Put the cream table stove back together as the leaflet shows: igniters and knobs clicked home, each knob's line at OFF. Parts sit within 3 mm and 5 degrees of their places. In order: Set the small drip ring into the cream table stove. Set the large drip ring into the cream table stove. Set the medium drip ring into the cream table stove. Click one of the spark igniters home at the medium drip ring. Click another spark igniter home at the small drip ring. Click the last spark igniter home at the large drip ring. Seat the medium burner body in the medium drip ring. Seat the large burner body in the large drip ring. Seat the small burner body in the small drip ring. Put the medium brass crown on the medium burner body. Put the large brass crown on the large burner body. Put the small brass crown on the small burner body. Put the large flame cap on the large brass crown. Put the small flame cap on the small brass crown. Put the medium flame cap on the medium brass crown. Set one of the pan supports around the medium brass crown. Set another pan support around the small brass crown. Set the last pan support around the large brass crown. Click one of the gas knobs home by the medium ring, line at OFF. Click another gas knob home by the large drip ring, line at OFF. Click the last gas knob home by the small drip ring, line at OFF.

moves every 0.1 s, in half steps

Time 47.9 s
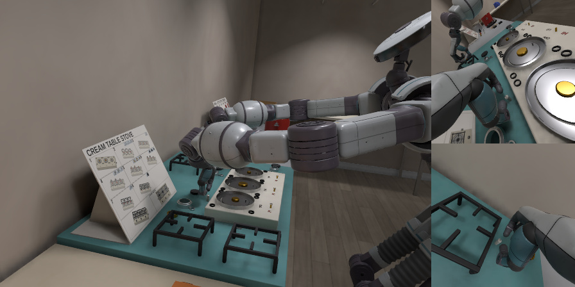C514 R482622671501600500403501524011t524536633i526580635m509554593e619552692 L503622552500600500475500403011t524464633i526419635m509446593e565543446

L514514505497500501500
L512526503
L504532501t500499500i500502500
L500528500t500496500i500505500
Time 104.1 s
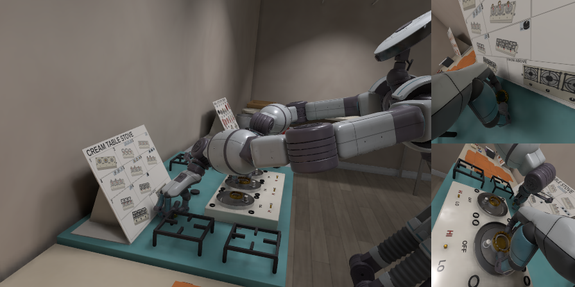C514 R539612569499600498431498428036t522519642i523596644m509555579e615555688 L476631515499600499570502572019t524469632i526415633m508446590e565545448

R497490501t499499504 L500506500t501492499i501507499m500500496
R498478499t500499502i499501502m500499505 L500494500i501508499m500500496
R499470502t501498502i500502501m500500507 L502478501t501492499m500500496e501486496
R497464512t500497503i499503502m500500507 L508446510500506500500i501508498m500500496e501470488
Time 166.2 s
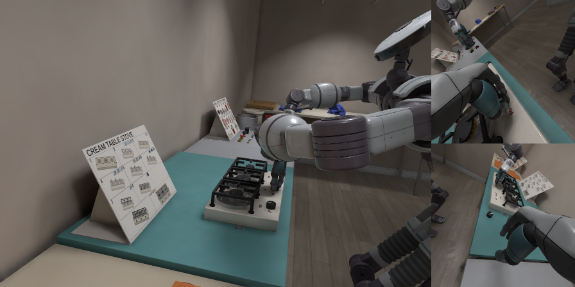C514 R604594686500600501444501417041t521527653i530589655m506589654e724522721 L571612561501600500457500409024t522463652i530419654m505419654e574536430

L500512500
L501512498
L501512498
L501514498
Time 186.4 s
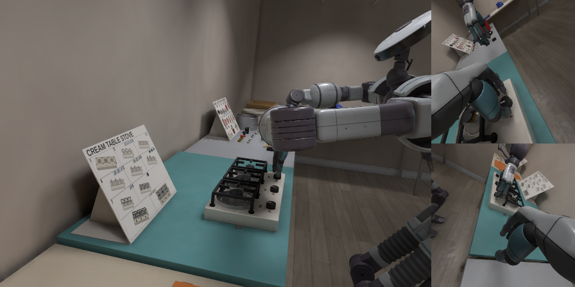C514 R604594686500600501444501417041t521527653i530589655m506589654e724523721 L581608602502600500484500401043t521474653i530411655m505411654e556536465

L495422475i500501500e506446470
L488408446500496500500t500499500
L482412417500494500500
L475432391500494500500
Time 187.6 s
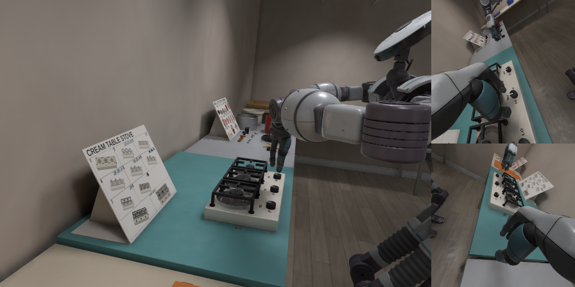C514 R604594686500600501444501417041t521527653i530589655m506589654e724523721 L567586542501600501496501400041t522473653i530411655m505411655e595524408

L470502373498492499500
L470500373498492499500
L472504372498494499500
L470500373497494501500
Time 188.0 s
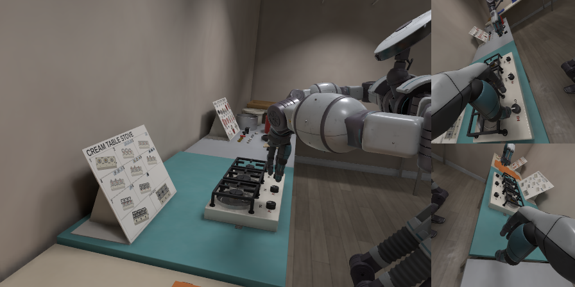C514 R604594686500600501444501417041t521527653i530589655m506589654e724522721 L561586517501600501501501400041t522473653i530411655m505411655e616525395

L470502373497492501500
L470502373498492499500
L472502374498492499500
L473500384498494499500
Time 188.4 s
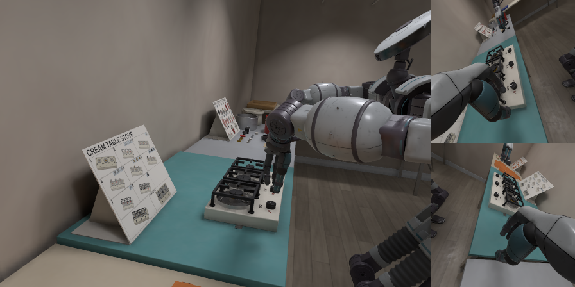C514 R604594686500600501444501417041t521527653i530589655m506589654e724522721 L555586492501600501506501400041t522473653i530411655m505411655e633524388

L475500398497494501500
L482502424
L490502452497496501500e518504495
L495502479498498499500e506506499
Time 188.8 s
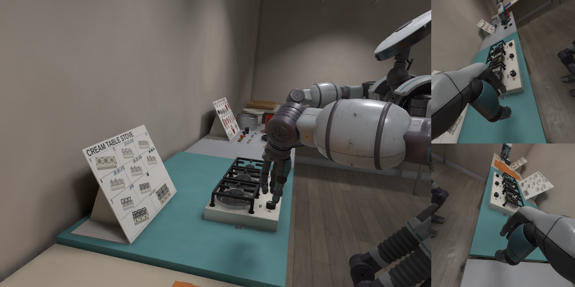C514 R604594686500600501444501417041t521527653i530589655m506589654e724523721 L551586475500600500509500400041t522473653i530411655m505412655e641524385

L497500493e500504500
Le497500501
hold
hold
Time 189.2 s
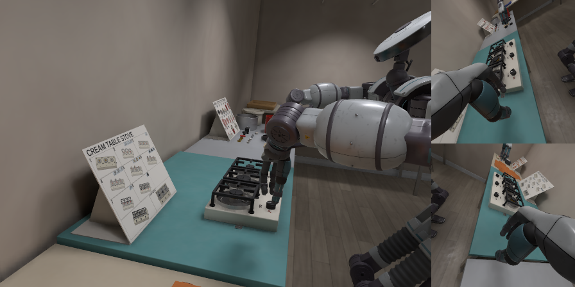C514 R604594686500600501444501417041t521527653i530589655m506589654e724523721 L550586474501600500510500400041t522473653i530411655m505412655e641524385

hold
hold
hold
hold
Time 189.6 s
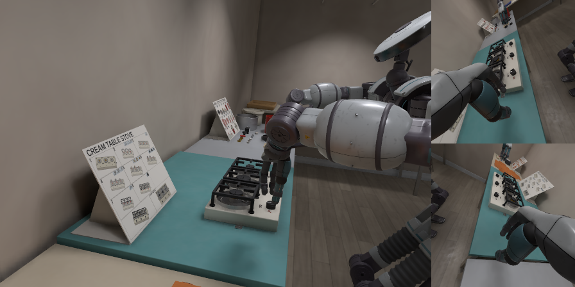C514 R604594686500600501444501417041t521527653i530589655m506589654e724523721 L550586474501600500510500400041t522473653i530411655m505412655e641524385

hold
hold
hold
hold
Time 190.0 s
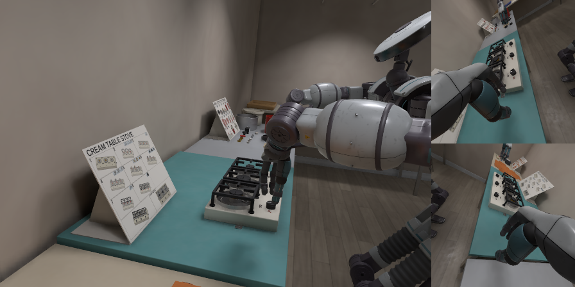C514 R604594686500600501444501417041t521527653i530589655m506589654e724523721 L550586474501600500510500400041t522473653i530411655m505412655e641524385

done
